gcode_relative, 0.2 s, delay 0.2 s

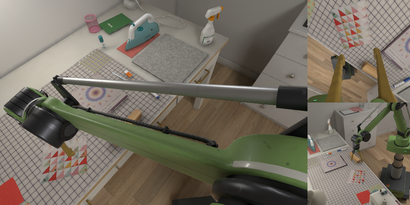R 711 -435 1052, -1 0 -100, 12 -99 0, 96. Camera 384 -167 1690, 0 -53 -85, -100 8 -5

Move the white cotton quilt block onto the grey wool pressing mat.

G91 G1 X28.7 Y0.1 Z-35.3
